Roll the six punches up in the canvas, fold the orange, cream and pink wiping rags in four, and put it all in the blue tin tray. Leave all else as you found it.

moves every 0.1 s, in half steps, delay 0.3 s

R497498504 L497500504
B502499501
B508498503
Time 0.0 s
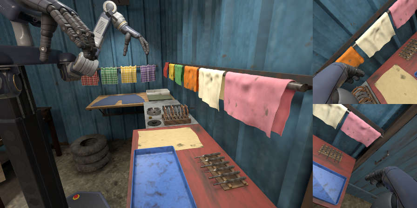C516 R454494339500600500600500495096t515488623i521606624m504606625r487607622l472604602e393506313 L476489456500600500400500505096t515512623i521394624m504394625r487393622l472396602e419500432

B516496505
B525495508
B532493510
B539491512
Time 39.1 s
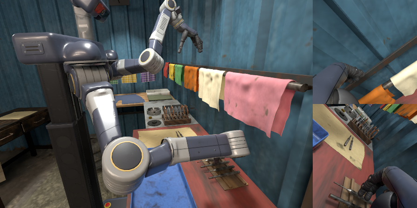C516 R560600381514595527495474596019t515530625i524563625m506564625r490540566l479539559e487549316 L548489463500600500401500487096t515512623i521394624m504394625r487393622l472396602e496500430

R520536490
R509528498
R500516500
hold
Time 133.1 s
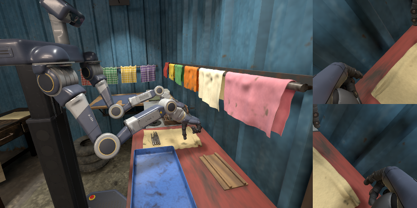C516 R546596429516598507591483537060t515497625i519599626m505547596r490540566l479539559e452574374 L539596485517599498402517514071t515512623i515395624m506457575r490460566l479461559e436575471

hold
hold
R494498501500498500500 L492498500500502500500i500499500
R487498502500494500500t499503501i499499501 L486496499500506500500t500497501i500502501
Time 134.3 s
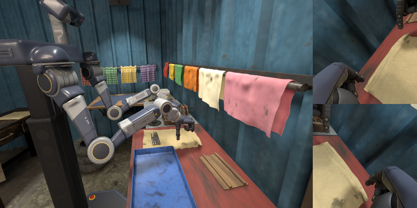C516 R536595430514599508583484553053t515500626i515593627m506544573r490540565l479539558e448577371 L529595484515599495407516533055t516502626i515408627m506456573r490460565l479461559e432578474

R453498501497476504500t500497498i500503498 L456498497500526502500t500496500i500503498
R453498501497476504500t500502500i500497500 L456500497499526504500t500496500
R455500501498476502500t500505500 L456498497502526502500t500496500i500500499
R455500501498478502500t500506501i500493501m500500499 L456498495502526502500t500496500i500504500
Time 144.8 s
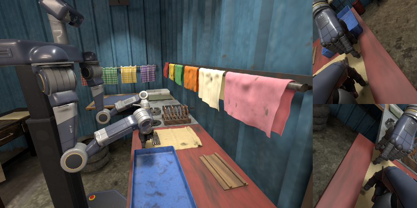C516 R481612432501600500498500600040t515509624i515583625m506543574r490540566l479539560e421586374 L479612473501600500484500599039t515491624i515417625m506456574r490460566l479461559e409587484

Ri500495500m500500497r500500498l500500498 Lt500501500i500502500
Rt500503500i500502501m500500498 L498506502t500493500i500507500
Rt500498501i500506501m500500501r500500501l500500501 Lt501482498i502518498m500500497r500500497l500500498
R497506504t500495501i499510501m500499503r500500502 L498506500t502472496i503527495
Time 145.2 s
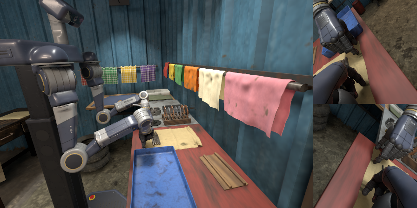C516 R481612432501600500498500600024t515517624i516569624m506543571r490540563l479539557e421586374 L479612473501600500484501599039t515491624i515417625m506456574r490460566l479461559e409587484

Rt500495500i499510500m500500505l500500502 Li503522496m500500497r500500497l501500497
Rt500495500i499509500r500500502l500500502 Lt501488498i501509498m500500497r500500497
Rt500495500i499509500r500500502 L498502500t500499501i499499502m500500497r500500497l501499497
Rt500494501i499510501 Lt499504502i498496502m500500497r500500497
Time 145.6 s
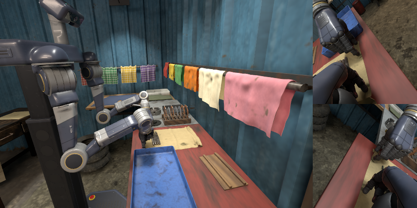C516 R481612432501600500498500600028t515516624i515575625m506543572r490540564l479539558e421586374 L479612473501600499484501599004t516468621i517441621m506456571r490460563l479461557e409587484

Lt499506502i498495502m500500497r500500497l500500498
Rt500493500i500510500 Lt499505502i499496502m500500497r500499498l500500498
Rt501492501 Lt499505502m500500499l500499499
Rt501491500i500511499 Li499497502m500500501r500499501l500499501
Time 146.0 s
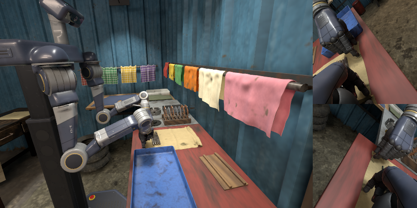C516 R481612432501600501498499600030t515516624i515578625m506543574r490540566l479539559e420586374 L479612473501600499484501599002t516466622i516441623m506456567r490460560l479460554e409587484

Rt501491501i500508500 Lm500500503r500499502l500500502
Rt501493500i500501500 Li499498501m500500503r500500503l500501503
Rt501508500i501490501m500500499r500500499 Lm500500503r500500503
Rt502522497i502478499m500500497r500500497l500500498 Lm500500503l500501502
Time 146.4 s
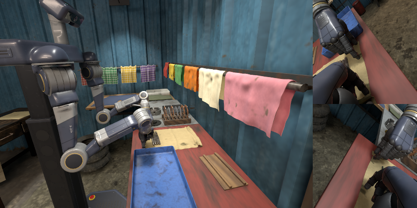C516 R481612432501600501498499600038t515512624i515588625m506543575r490540566l479539559e420586374 L479612473501600499484501599005t515468623i516439624m507456567r490459560l479459554e409587484

Rt503534493i503468495 Lr500500502
Rt503534491i503468492m500500497r500500497l501500497 Lm500500502l501500501
Rt501518495i502476494m500500497
Rt500502500i501490497m500500498 Lt500503501i500499500r500500501l500500501
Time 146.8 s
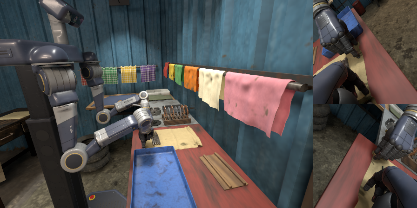C516 R481612432501600501498499600024t515522624i516579626m506543573r490540564l479539558e421586374 L479612472501600499484501599007t515469623i515438625m507457571r490459563l478461557e409587484

R501502494t498483506i499503501m500500501r500500501l500500501 L498508502t500509501i500494500m500500502r500500502l500500502
Rt498471506i499513502m500500502r500500502l500500502 Lt500514501i500489500
Rt498473505i498516502m500500502 Lt500515501i500489500
Rt499481502i499517502m500500502r500500502l500500502 Lt500515501i500489500
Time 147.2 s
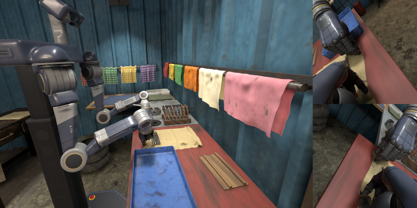C516 R481612433500600502498498600000t517545618i517563623m506543570r490540562l479539556e420586374 L479612472501600498484502599011t515471624i515433626m507456572r490459564l479461558e409587484

Rt499485501i499512501m500500503r500500502 Lt500514500i500491500
Rt499487501i499508501 Lt500515500i500492500
Rt499489501 Lt500516500i500492500
Ri500503500 Lt500515500i500491500
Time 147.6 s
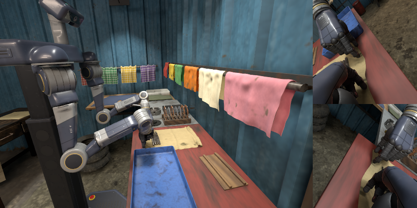C516 R481612432501600501498499600026t515520624i515579625m506543572r490540565l479539559e420586374 L479612472501600499484501599022t515478624i515424625m507457574r490459566l479461559e409587484

Rt500502500i501499499 Lt500510500i500492500
Rt501517498i502486498m500500498r500501498l500500499 Lt500504500
Rt502530494i503473496m500500497r500500497l500500497 L498506500t500501501i500498500
R498506500t503537490i503468492m500500497l501500497 Lt500500501i500500501
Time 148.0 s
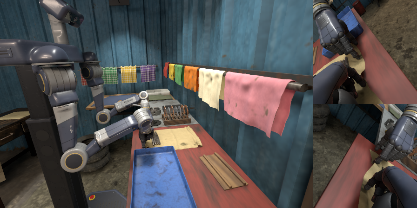C516 R481612433501600501498499600036t515513624i514584626m506543574r490540566l479539559e421586374 L479612472501600499484501599039t515491624i515418625m507457574r490459566l479461559e409587484

Rt502525493i502480495m500500497r500500497 Lt500498501i500501501
Rt500506499i500495499m500500497r500500497l501501498 Lt500497500i500502500
Rt499498503i499503502m500500497l500500498 Lt500496500i500503500
Rt499496503i499505502m500500497r499500497l500500498 Lt500495500i500504500
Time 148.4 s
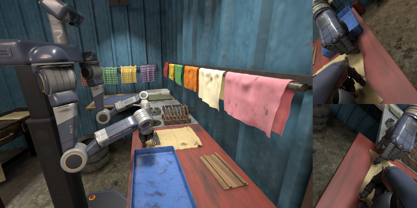C516 R481612432500600501498499600000t517542618i517556621m506543571r491540563l479539557e420586374 L479612472501600499484501599041t515492624i515416625m507457574r490459566l479461559e409587484

Rt499495503i499505502m500500497l500500498 Lt500494500
Rt500496502i499506502m500500497r500501498l500501498 Lt500492500i500504500
Rt500495502i499505502m500501498l500501499 Lt500492500i500504500
Ri499505502m500501501r500502501l500501501 Lt500491500i500505500
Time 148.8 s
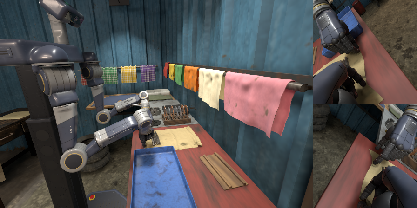C516 R481612432500600501498499600000t516541621i517559622m506543567r490540560l479540554e420586374 L479612472501600499484501599039t515492624i515417625m507457574r490459566l479461559e409587484

Rt499496502m500500503r500501502l500500502 Lt500491500
Rt499496501i499504501m500500504r500500503l500499503 Lt500491500
Ri499504501m500499503 Lt501495500i501504500
Rt499494501i499505501m500500502r500500502 Lt501497500
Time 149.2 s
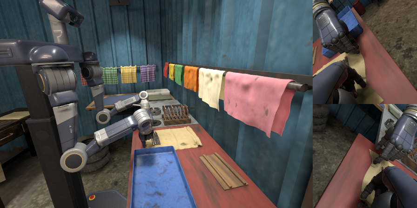C516 R481612432501600501498499600000t516538623i516562624m507544566r490541559l479541554e420586374 L479612473501600499484501599035t515488625i515420626m507457574r490459566l479461559e409587484

R500506500t499488502i499509502m500500502r500500502l500500502 Lt501488498i501512498m500500499r500500499l500500499
Rt499482502i499513502m500500505 L498508498t501477496i502523495m500500497r500500497l500500497
R500506500t500481501i500513501r499500502 Lt500497500i500498500m500500499r500501500l501500500
Rt500482500i500512500m500500502r499500502l500500502 Lm499500502l500500501
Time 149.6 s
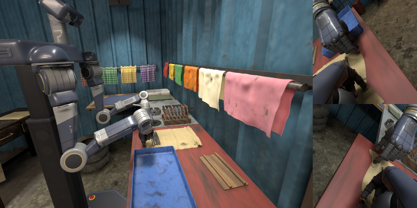C516 R481612432500600501498499600002t515536623i516563624m507543569r490541562l478540556e420586374 L479612472501600499484501599032t515487625i515423625m507457574r490459566l479461559e410587484

Rt500486500i500510500m500500501 Lt500511502m499500502
Rt500488500i500508500r500500502 L498506502t499511501i499492501m500500502l500500501
Rr500499501 Lt499511501i499494501
Lt499510501
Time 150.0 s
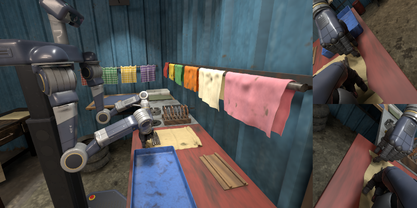C516 R481612433501600501498499600025t515519624i515575625m507543574r490541564l478540558e421586374 L479612472501600499484501599019t515476624i516428625m506457573r491460565l479461559e410587484

Rt500503500i500498500l501499500 Lt500509501
Rt501517499i501485499m500500498r500500498l501500499 Li500497500
Rt502530495i503473495m500500497r500500497l501500497
Rt503537491i504467491m500500497 Lt500506500i500499500
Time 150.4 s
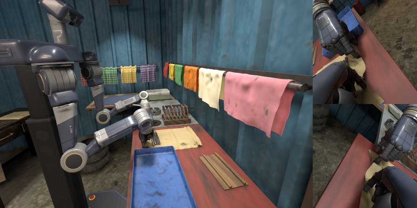C516 R481612433501600501498499600033t515513624i515580625m507543574r490540566l478540559e421586374 L479612472501600499484501599028t515483624i515422626m507457574r491460565l479461559e410587484

Rt502525493i502480494m500500497r500500497l501500497
Rt500506499i500497500m500500497r500500497 Lt500505500
Rt499500501i499502502m500500497l501501498 Lt500504500i501501500
Rt499498502i499503502r500500498l500500498 Lt500503500i500501500
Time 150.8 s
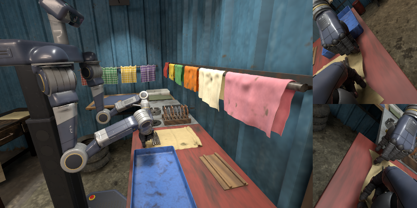C516 R481613432500600501498499600000t517540619i518554620m507543571r490540563l479540557e420586374 L479612472501600499484501599031t515485625i515421626m507457574r491460565l479461559e410587484

Rt500495502i499505502l500500499 Lt500499500i500503500
R500502502t499488503i498511503m500500502r500500502l500500502 L498508502t501488499i501512499m500500498r500499499l500500499
Rt499481503i498517503m499500505r500499503l500500503 Lt502475495i503525495m500500497r500500497l500500497
Rt499481503i498517503r500501505l500499503 Lt503462489i505535489m500500497
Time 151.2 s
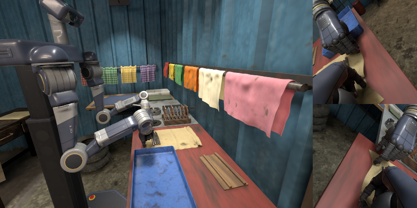C516 R481612432500600501498499600000t516540621i517556622m507543568r490540560l479540554e420586374 L479612472501600499484501599032t515486624i515421625m507457574r491460565l479461559e409587484

Rt499482502i499516502l500500502 Lt500502501i499494501m500500499r499500500l501500500
Rt499485501i499513501m500500502r500501503l500500502 Lt498517504i497480505m500500502r500500502l500500502
Rt499487501i499511501 Lt498524505i496474505m500500503r500500502
Rt499490500i499508500 Lt499520502i497480502r500500502l500500502
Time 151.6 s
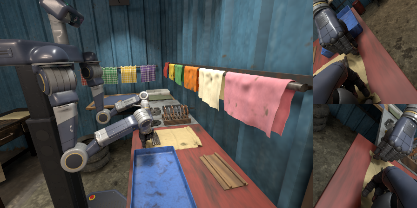C516 R481612433501600501498499600014t516526623i516568625m506543573r490540564l478539557e421586374 L479613472501600499484501599000t517461620i518446620m507457572r491460563l479461557e409587484

Rl501500501 Lt500515501i498486501
Rt500501501i500499500 Li499491500
Rt501513499i501488499m500500498r500500499l501500499 Li500497500
Rt502526495i503475495m500500497r500500497l500500497 Li500501500
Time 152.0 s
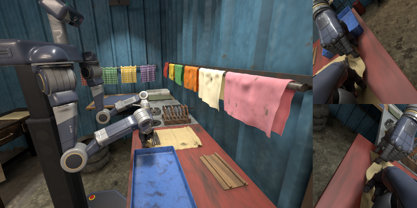C516 R481612433501600501498499600029t515517624i515578625m506543574r490540566l478539559e421586374 L479612472501600499484501599027t515481624i514421626m507457574r490460565l479461559e409587484

Rt503536489i504467490m500500497 Lt500506500i501503500
Rt503527492i503479493m500500497r500500497l501500497 Lt500505500i501505500
Rt500507499i500495500m500500497r500500497 Lt500503500i501506500
R498500502500500500500t500501501i500501502m500500497l501501498 Li501507500
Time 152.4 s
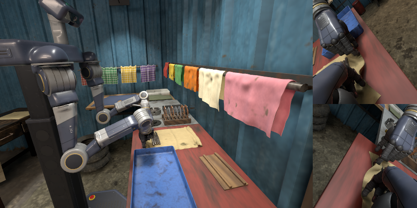C516 R481612432501600501498499600006t516531622i517562623m506543572r490540564l479540557e421586374 L479612471501600499484501599033t515485625i514417626m507457574r490460566l479461560e410587484

R498500502t499498502i499503502m500500497r500500497l500500498 Lt499501501i501507500
Rt499497502i499504502m500500497l500500498 Li501507500
Rt499496502i499505502m500500497r500501497l500500498 Lt499500501
Rt500495502i499505502m500501498r500501499l500501499 Lt499500500i500504499
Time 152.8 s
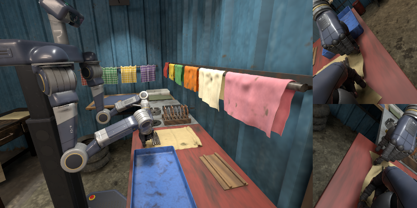C516 R481612432500600501498499600000t516540621i517555622m506543568r490540561l479540555e421586374 L479612472501600499484501599031t515485624i514421626m507457574r490460566l479461560e410587484

Ri499505502m500501501l500501501 Lt500499500
Rt500495502i499505502m500500502r500500501l500500501 Li500503500
Rt499494502i499506502m500500502r500500502l500500502 Lt500498499i500502500
R500504502t499489502i499510502m500501503l501498503 L498508500t501487498i501511498m500500498r500500498l500500498
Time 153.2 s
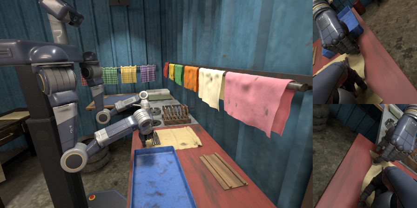C516 R481612433500600501498499600000t516539622i517557623m506544565r490541558l479540552e421586374 L479611472501600500484501599027t515484625i515427625m507457574r490460566l479461560e410587484

Rt499485502i499513502m500500504r500499506l501498503 Lt502475494i503522494m500500497r500500497
Rt499484502i499513502m500500504l501498503 Lt502471493i503524492m500500497r500500497l501500497
Rt500485501i499512501l500500502 Lt502480495i502514496m500500497r500500497l501499497
Rt500487501i499511501m500500502l500500502 Lt500499501i499498502m500500497r500500497
Rt500489501i499510501m500500502r500500501 Lt499508503i498491504m500500497r500500497l500500498
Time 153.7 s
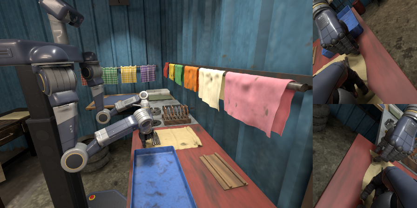C516 R481612433500600501498499600005t515533623i516562624m506544569r490541562l479539556e421586374 L479612472501600500484500599013t515476623i516438623m507457573r490460564l479461558e410587484

Rt500495501i499505501m500500503l500500502 L498502500t499509503i498490504l500500498
Rt500506500i500496500m500500502l500501501 Lt499510503i498490504l500500499
Rt501517497i502485497m500500498r500501498l500501499 Lt500509502i499490502m500500502r500500502l500500502
R500508502t502528493i503475493r500500497l501500497 L500506500t500509502i499488502m500501504r500500504l500501504
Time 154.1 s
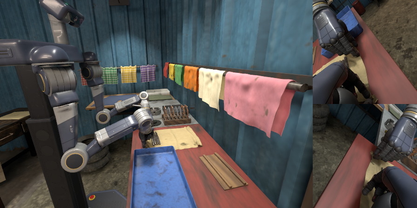C516 R481612433500600501498499600021t515521624i515572625m506544572r490540565l479538558e421586374 L479612472501600499484501599000t516463621i517446622m507456569r490460561l479460555e409587484

Rt502529491i503476491m500500497l501500497 Lt500508501
Rt501514496i501490497m500500497r500500497 Lt499509501i499490501m499501503l501501503
Rt500503500i500499501m500500497r499500497l500500497 Lt498509501i499491501m499500502r500500502l500500502
Rt500499501i500503502m500500497 Lt498509502
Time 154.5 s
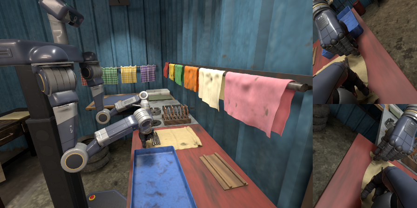C516 R481612433500600501498499600003t516533622i517559623m506544572r491540564l479539558e421586374 L479612471501600499484501599007t516469623i516438624m507457570r490460562l479460556e409587484

Rt499497502i499504502m500500497r500500497l500500498 Lt498508502i499493502m500499501
Ri499504502m500500497r500501497l500501498 Lt499508502m500499501r500499501
Rt500495502i499505502r500501498 Lt498509501
Rt499495502m499500500r500502500l500501500 Lt499508501
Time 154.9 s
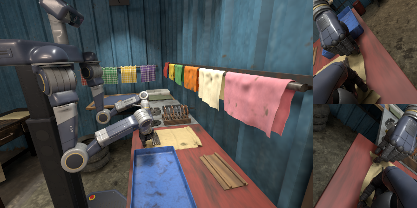C516 R481612433500600501498499600000t516540621i517555622m507544568r490540561l479539555e421586374 L479612471501600499484501599015t515474623i515430625m506457573r490460565l478461559e409587484

Ri499505502m500500502r500501502l500500502
Rt499495502i499505502m500500503r500500503 Li499498500
Rm500500503r500499503l500500503
Rm500500503
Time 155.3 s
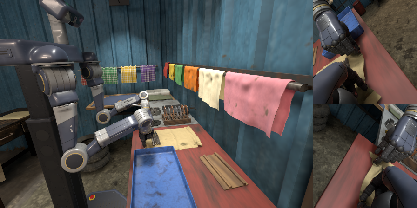C516 R481612433500600501498499600000t516539622i517556623m506544566r490541558l479540553e421586374 L479611471501600499484501599020t515477624i515428626m506457574r490460566l478461560e410587484

Rt500498501i500502501m500500503r500500502l501500502 Lt500499501i500505500
R500504500t501506498i501494498m500500501r500500501 L498506500t500495500i500507500
R500502500t502516494i503485494m500500498r500501498l500500499 L498504498i500507500
Rt503522490i504479490m500500497l500500498 L499504496t501492499i501508499
Rm500500497r500500497 L499504494t500492499i501508499
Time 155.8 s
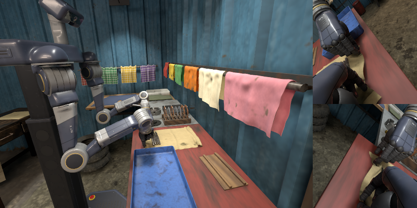C516 R481612433500600501498499600000t516539623i517557624m506544571r490541563l479540557e421586374 L479611471501600499484501599020t515477625i514429626m506457574r490459566l478461560e410587484

Ri503480491m500500497r499500497l501501498 L497504495i501507500
Rm500500497l501501498 Lt500495500i500505500
Rt503521491m500500497r500501497l500501498 Li500505500
Ri504479490m500500497l500500498 Lt501495500i501506500
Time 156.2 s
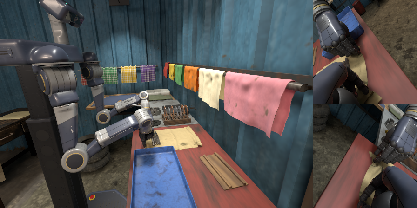C516 R481612433500600501498499600000t516541622i516555623m507544567r490541560l479540555e421586374 L480611470501600499484501599009t515472625i516439625m506457574r490459566l478461560e409587484

Rt503522490m500501498r500501498l500500498 Lt500494500i501506500
Rt503523490m500501498l500501498 Lt500494500i501506500
R498502500r499501499 Lt500494500i501507499
Lt500494499i501507498
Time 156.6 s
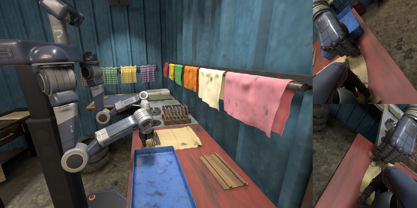C516 R481612433500600501498499600000t516541622i517554624m507544564r490542557l478541552e421586374 L479611470501600499484501599001t515466625i516444626m506457574r490459566l478461560e409587484

Ri504478489 Lt500493499
Li500502500
Lt501487496i502511496m500500499r500500499l501500499
Lt502476491i504521490m500500497r500500497l501500497
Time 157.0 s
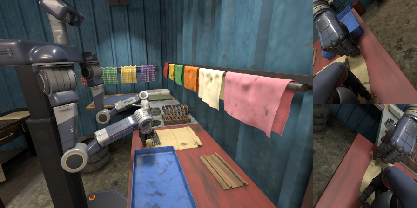C516 R481612433500600501498499600000t516541623i517555624m507545563r490543556l478542551e421586374 L479611470501600499484501599000t515463625i517450625m506457574r490459566l478461560e409587484

Lt504468485i506530483
Lm500500497r500500497l501500497
Li505526485m500500497r500500497l501500497
R498502500 L500502500m500500497
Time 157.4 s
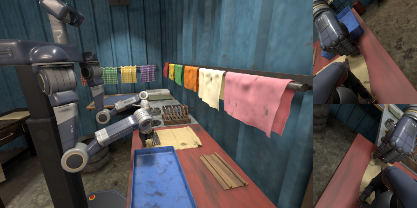C516 R481612433500600501498499600000t516541623i517555624m507545563r489543556l478542551e421586374 L479612470501600499484501599000t514460625i518453624m506456572r490460564l479461558e409587484

R498500500 L500498500t508472487m500500497r500500497l500500498
R500494500 L500494500m500500497r499500497l500500498
R500488500 L500488502m500500497l500500498
R500484500 L500484502t509483492i503513491m500500497r500499498l500499498
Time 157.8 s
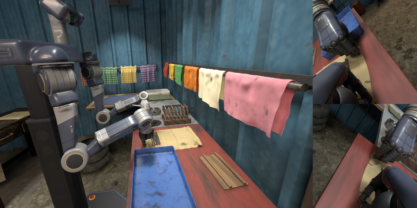C516 R481612433500600501498499600000t516542623i517555624m507545563r489543556l478542551e421586374 L479612470500600499484501599000t509457623i518456623m506456568r491460560l479461554e409587484

R500484500 L500484500m500500497r500499498
R500486500 L502486500m500500497l500499499
R500490500 L502490500m500499498r500499499l500499499
Lm500499498
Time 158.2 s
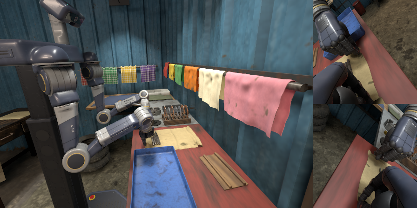C516 R481609433500600501498499600000t516542623i517555624m507545563r489543556l478542551e422586373 L480609470500600499484501599000t509449620i520465619m506456566r490459558l479460552e410587484

L498498500t507499501i499495503m501500500r499498500l500499500
Lt507500501i499493503m500500499r499499499l500499500
Lt506505504i499490504m500500499l500499499
Lt506508505i499489503m500501502r500500502l501501502
Lt505508505i499489503m500501506r500501505l501502504
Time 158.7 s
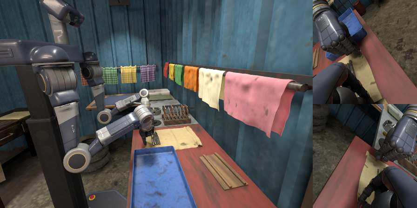C516 R482608433500600501498499600000t516542623i517555624m507545563r489543556l478542551e424585372 L480608470501600499484501599000t509450620i519461621m507455563r490458557l478459551e412586483

Lt506505503i499490502m500501508r500502507l501502506
Li500491502m500501507r500501506l500501505
Lt506502501m500501506r500501504l500501504
Lt505501501i500493502
Lt505501501i501495502m500500502
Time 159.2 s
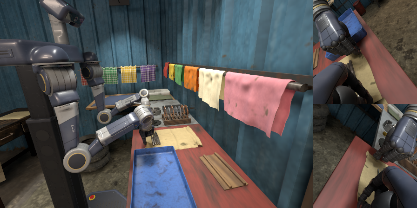C516 R482608433500600501498499600000t516542623i517555624m507545563r489543556l478542551e424585372 L480608470501600499484501599000t507455624i519457623m506456567r490459561l479460555e412586483

Ll501500499
Li501496502m500500499r500500499
hold
Lt504502501r500499498l500499499
Lt503502501i500495502
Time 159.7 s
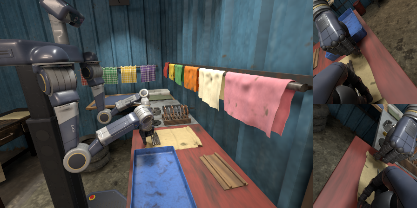C516 R482608433500600501498499600000t516542623i517555624m507545563r489543556l478542551e424585372 L480608470501600499484501599000t508453624i520456622m506456572r490460565l479461558e412586483

Lt503503501i501495502
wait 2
L496500501
Lt503502500i502498501
L496498501t502504501i501495502m500501501r500501501l500500501
L495498503t502510501i501491502m500500502r500500502
L493498505t501515502i500485503m500500503l500500502
